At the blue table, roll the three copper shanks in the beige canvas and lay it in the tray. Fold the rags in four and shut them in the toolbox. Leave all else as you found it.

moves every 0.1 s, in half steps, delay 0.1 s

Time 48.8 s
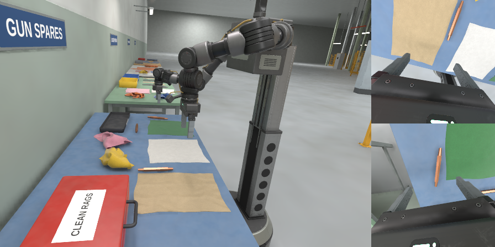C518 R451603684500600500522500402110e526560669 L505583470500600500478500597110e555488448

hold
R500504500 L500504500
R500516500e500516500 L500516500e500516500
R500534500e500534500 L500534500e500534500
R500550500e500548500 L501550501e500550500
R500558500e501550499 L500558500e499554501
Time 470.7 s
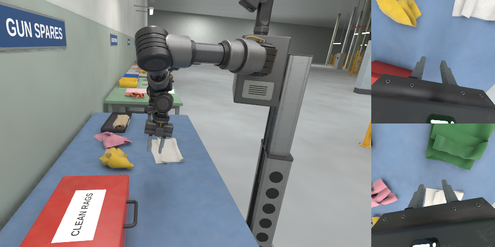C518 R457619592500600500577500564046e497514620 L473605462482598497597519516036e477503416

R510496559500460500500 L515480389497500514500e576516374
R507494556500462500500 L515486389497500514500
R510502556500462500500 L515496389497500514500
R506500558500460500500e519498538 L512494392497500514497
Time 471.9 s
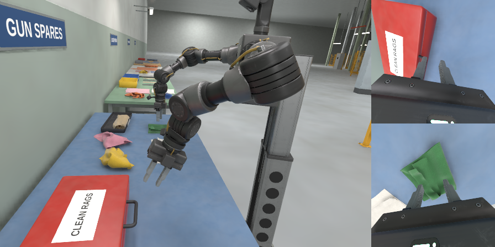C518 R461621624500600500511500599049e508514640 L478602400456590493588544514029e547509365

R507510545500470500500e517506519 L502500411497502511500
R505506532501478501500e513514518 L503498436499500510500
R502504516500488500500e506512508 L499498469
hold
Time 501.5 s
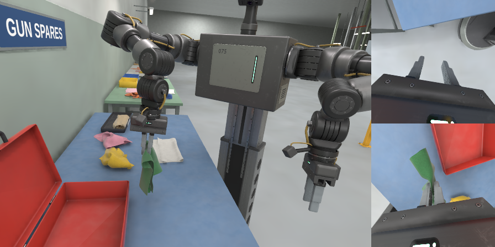C518 R475586415492600500401492488007e441490456 L595595379497599486519514597045e647502371

B507501541
B506501534
B505501527
B503501518
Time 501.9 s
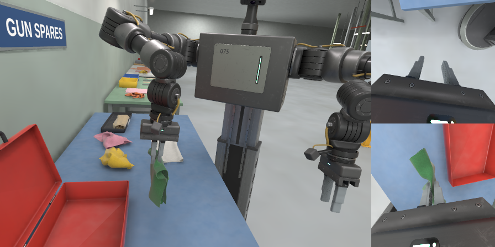C518 R483586406492600499403492479007e445490441 L606595381499599486510514599045e659502377

R497500503 L497498500 B501501510
L496498502
hold
hold
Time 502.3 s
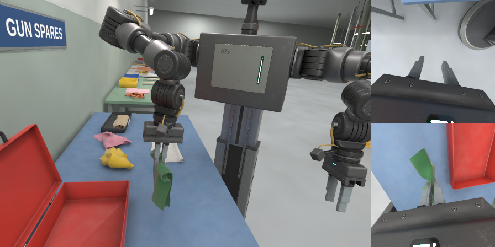C518 R484586405492600499403492477007e446490439 L606595381499599486509514599045e661502378

hold
hold
B500500500
hold
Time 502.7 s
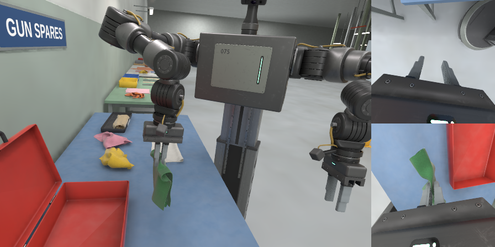C518 R484586405492600499403492478007e446490439 L607595381499599486509514599045e661502378

hold
hold
hold
hold
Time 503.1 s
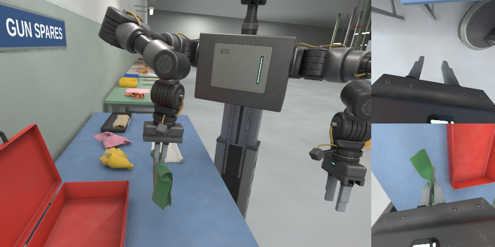C518 R484586405492600499403492478007e446490439 L606595381499599486509514599045e661502378

hold
hold
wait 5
R490506504
R479514508499502501500
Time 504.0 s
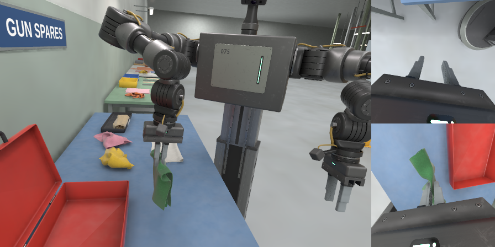C518 R484586405492600499403492478007e446490439 L607595381499599486509514599045e661502378

R468522511
R459526511500502503500
R455530509500502503500
R453530505499504504500
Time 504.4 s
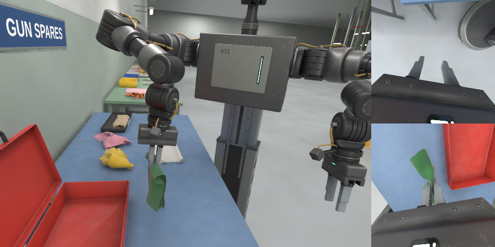C518 R477591407491600499403491479007e441493442 L606595381499599486509514599045e661502378

R455530501499502504500
R455528498497502506500
R455528495499500507500
R455528493497500509500
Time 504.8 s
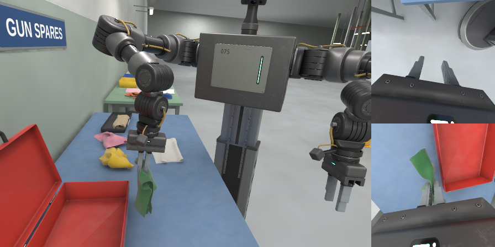C518 R468596407488599498403488481007e438497444 L607595381499599486509514599045e661502378

R453528491497500509500
R452528490497500509500
R452526490499500507500
R453526491499500507500
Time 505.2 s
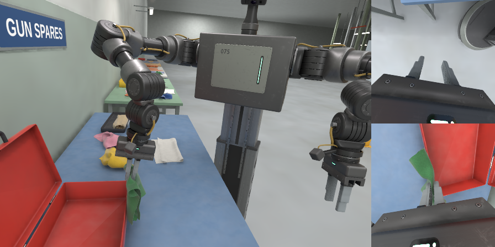C518 R459602405483598497403482481007e437501445 L607595381499599486509514599045e661502378

R455528493499500507500
R456528491
R455530493499500504500
R455530493497500506500
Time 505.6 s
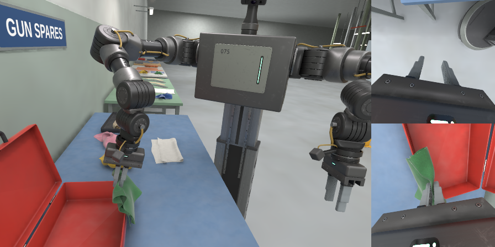C518 R450607403479598496404479481007e435505446 L607595381499599486509514599045e661502378

R456532491497500506500
R456530491500500506500e493536507
R457532492499500504500e492536509
R459534494499500504500
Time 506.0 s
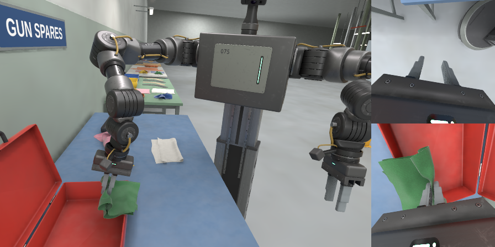C518 R442614402476597496405476482007e434511447 L607595381499599486509514599045e661503379

R460534492
R462536491500498503500e499534507
R462536491e497540509
R463536492499500504500e500540506
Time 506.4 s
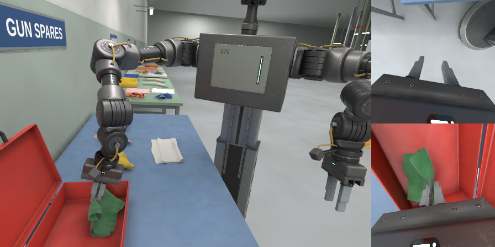C518 R434621400474597495405474481007e434517448 L607595381499599486509514599045e661502378

R462538494
R462538494
R464538494
R469540495
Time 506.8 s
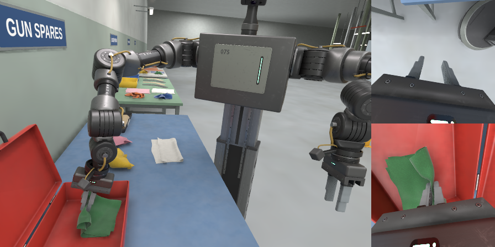C518 R425629399473596495406472482007e435524448 L606595381499599486509514599045e661502378

R477534495
R484526496
R493514499
hold
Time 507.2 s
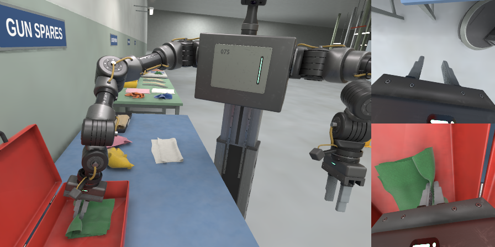C518 R422634398473596495406472482007e436528448 L607595381499599486509514599045e661502378

hold
hold
R499502501
R497502503501500499504
R497500503
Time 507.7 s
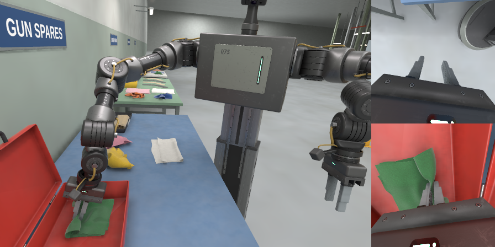C518 R422634398473596495406472482007e436528448 L607595381499599486509514599045e661502378

R497498503500500500508
hold
R499498501500500500503
R497498500
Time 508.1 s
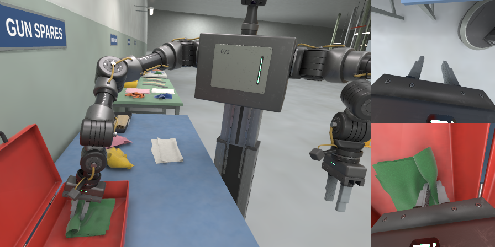C518 R422634398473596495406472482022e436527448 L606595381499599486509514599045e661502378

R497498500
hold
hold
R497498500500500500497
R493498499500500500496
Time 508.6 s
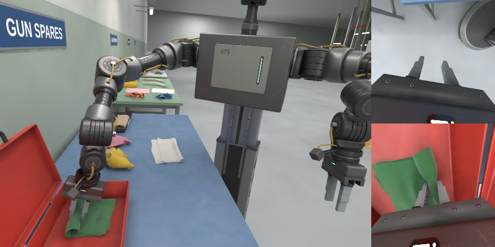C518 R421633398473596495406473482022e436527448 L606595381499599486509514599045e661502378

R489498497
R487500496
R487500496
R489500497499500499497
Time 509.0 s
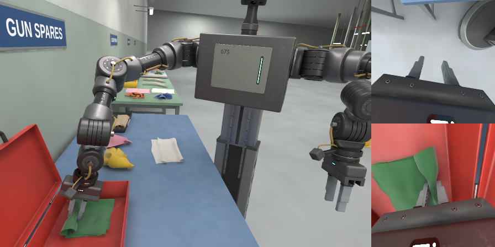C518 R419633398473596495406473482018e436527448 L606595381499599486509514599045e661502378

R489498497
R487498496
R487498496
R489500497
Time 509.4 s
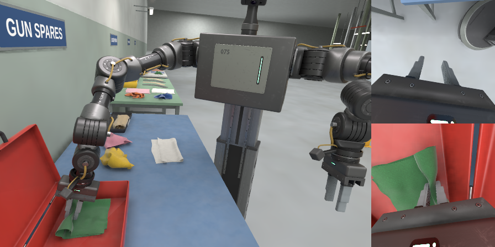C518 R417633397474596494405473482015e436527448 L606595381499599486509514599045e661502378

R490500499
R493500499
hold
hold
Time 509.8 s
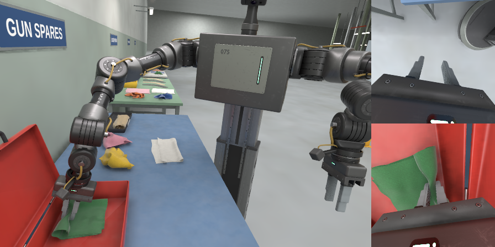C518 R415633396474596495405473482015e436528448 L606595381499599486509514599045e661502378

R500498500499500501514
R506494500500500503500
R510488501500500503514
R516480501
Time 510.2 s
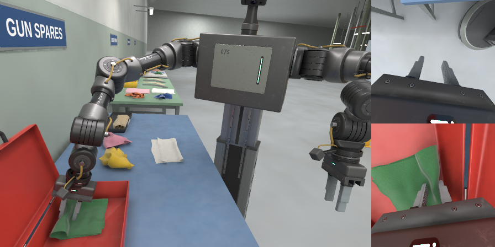C518 R416632396473596494406472482034e436527448 L606595381499599486509514599045e661502378

R514472503500502500506
R514466503
R513464504
R514466503
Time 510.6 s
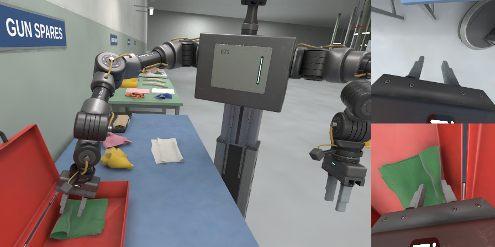C518 R419626397472596495406472483040e433522449 L606595381499599486509514599045e661502378

R514466503
R517470502
R517468502500500500503
R518468504
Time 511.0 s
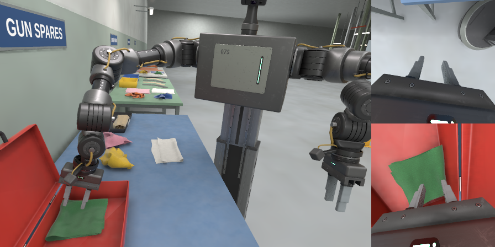C518 R422620397472596494406472483040e432517450 L606595381499599486509514599045e661502378

R518468504
R518470504
R520470505
R521470507
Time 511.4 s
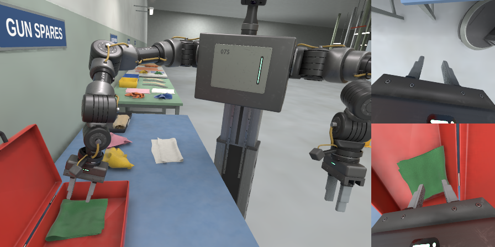C518 R425614398472596494406472483043e430513450 L606595381499599486509514599045e661502378

R521472504
R518478504
R513484501
R507492501
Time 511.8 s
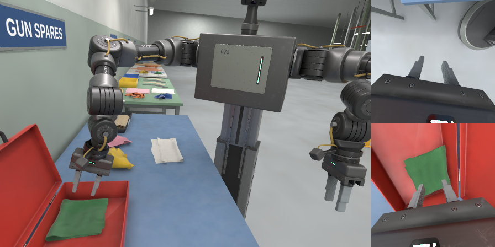C518 R429609399472596494406472483043e430510451 L607595381499599486509514599045e661502378

hold
hold
hold
R506494506500508500500 L489502509
R513488512499516499500 L476504519500502500500
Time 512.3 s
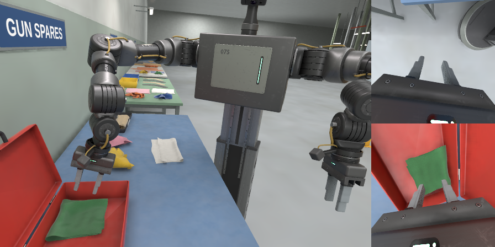C518 R430608399472596495405472484043e430510450 L606595381499599486509514599045e660502378

R520482519497528497500 L461508532503504500500
R522480526496536496500 L451510536503504500500
R525478529494540494500 L446512542503504500500e407494464
R525480529494540494500e494480506 L446512542503504500500e399486467
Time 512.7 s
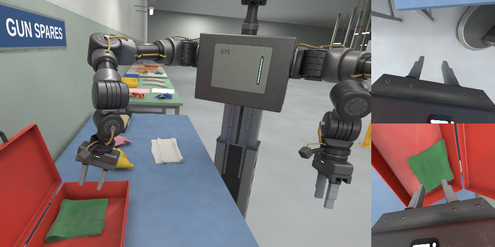C518 R434605404474596498404474505043e429508452 L598597388499599488511512599045e647503372

R526482531496540496500e496478502 L446512542503504500500
R526484533496540496500 L447512544503504500500
R528486535497540494500 L447512544503504500500
R525488535497540494500e496478507 L447512544503504500500
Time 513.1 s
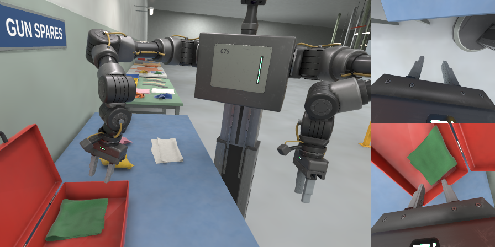C518 R438602409476597501407477529043e427505453 L588599395499599489513511598045e628503368

R523490536496540496500e499470504 L446512542503504500500
R523490536496540496500e496470504 L446512542503504500500
R526494539496540496500e492488511 L447512544504504498500
R525492538496540496500e485492516 L446508542503506500500
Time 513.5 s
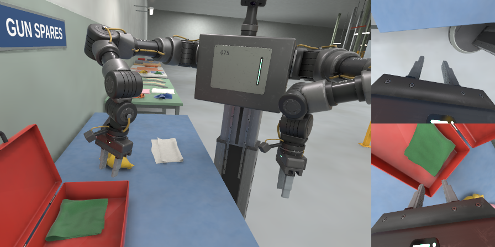C518 R444599416480598504419482556043e426500455 L577601405499600491516509598045e609506367

R524502542496540496500e488506516 L447514544503504500500
R525496538494540494500e489494514 L446508542503504500500
R525502540496540493500e490488513 L447514544504504498500e409498520
R525498540494540494500e488488516 L447510544503504500500e406486523
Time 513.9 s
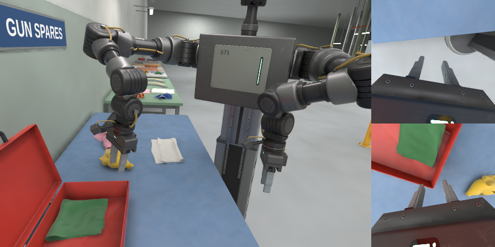C518 R448600423484599505434486574043e424499458 L567604412499600493519507598045e592508370

R524506545496540496500e485506519 L449514542503504500500
R524508548496540496500e482510522 L447512544503504500500
R521510548497540494500 L446512542503504500500
R522512546496540496500 L446510542503504500500
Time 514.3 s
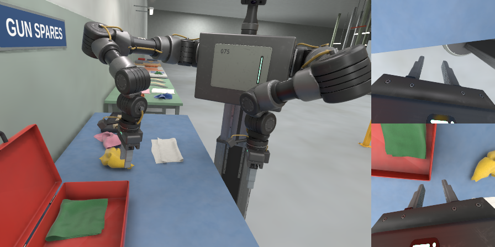C518 R453600432489599505457490590043e421500462 L557606420500600495522505597045e576509376

R522514549496540496500 L449512542503506500500
R522516552494540494500 L447512544
R520518555494540494500 L447512541503504500500
R520522555494540494500 L446510542503504500500
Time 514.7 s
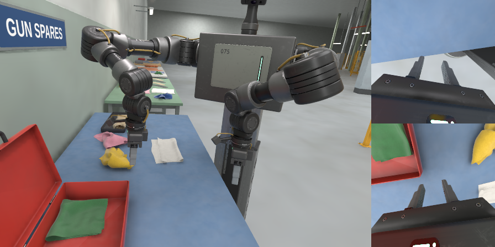C518 R457603442493600504482494598043e417505467 L547609429500600496525504597045e565512382

R520524558497540494500 L447512544503504500500
R518524556497540494500 L449512542503504500500
R520526558496540496500 L449512542503504500500e454510536
R518528556496540496500 L450510541503504500500e457508536
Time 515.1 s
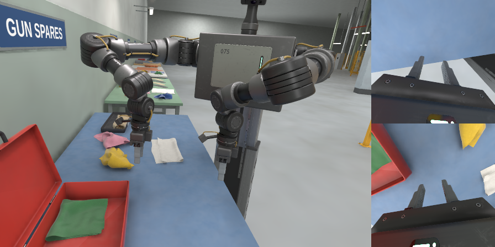C518 R460608453497600503509497600043e414511474 L536611437500600498527502596045e556515389

R515524548496532496500 L458508535503504500500e465506530
R511518535497522497500 L469506523
R506508517499512499500 L483504512
R503502506
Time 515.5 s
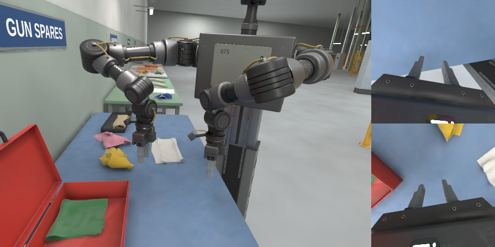C518 R463612461500600500529500596043e412515478 L528612443500600500529500596045e550516394

hold
hold
hold
R500500500 B500500498
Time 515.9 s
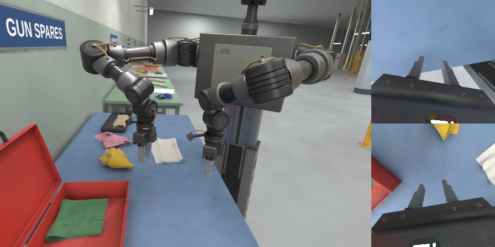C518 R463612461500600500530500596043e412515478 L529613443500600500529500596045e550516394

B500500492
B500500482
B500500472
B500500463
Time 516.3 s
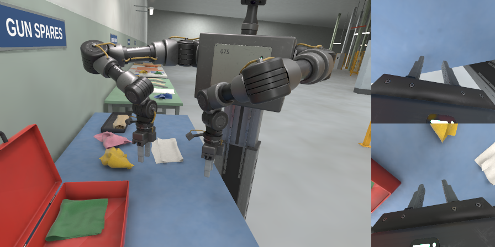C518 R462612466500600501534499594043e411515485 L526613445500600500533500594045e545516395

R499500504 B500500455
L499498501 B500500446
L499498501500502500500 B500500439
B500500432
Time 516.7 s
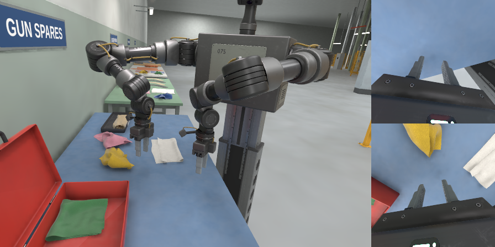C518 R457612479500600501545499589043e409515508 L519612450500600500545500589045e529516399

B500500427
B500500422
R500500503 B500500419
L501500501 B500500415
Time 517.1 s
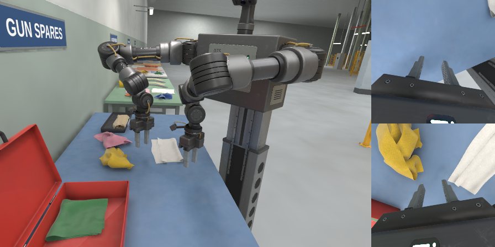C518 R454612506500600500566500576043e414515542 L506612463500600500566500575045e507516409

B500500415
B500500414
B500500415
B500500416
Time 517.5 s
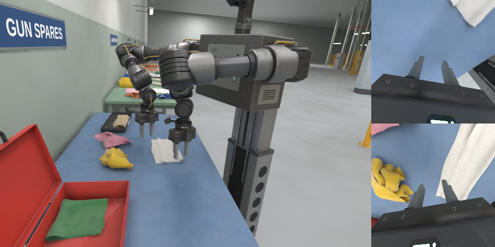C518 R458612533500600500582500557043e427515578 L498612479500600500582500557045e485516426

B500500420
B500500424
B500500428
B500500435
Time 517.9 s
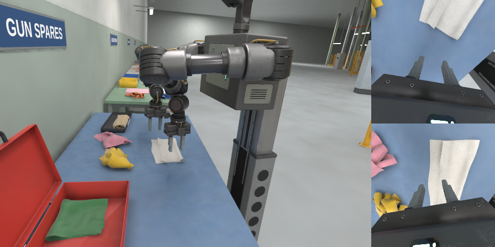C518 R467612556500600500593500538043e447515607 L494612494500600500593500537045e469516446

B500500442
R500500497 L500500497 B500500449
B500500457
B500500466
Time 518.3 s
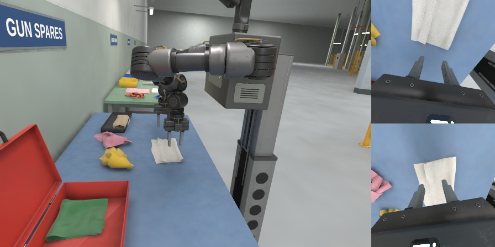C518 R475612569500600500597500524043e464515623 L493612504500600500597500524045e461516461

B500500475
R499498499 B500500485
R497498497 L500500497
hold
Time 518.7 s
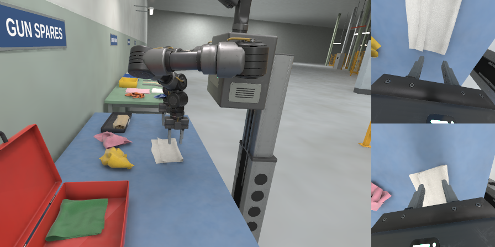C518 R479612575500600500598500518043e470515628 L493612509500600500598500517045e459516466

R500500497
hold
L501500501500498500500
hold
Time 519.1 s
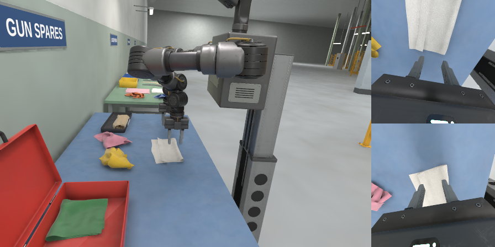C518 R479612574500600500598500518043e470515628 L493613508500600500598500518045e459516466

hold
hold
R508508497 L506508508
R520518494 L513518518
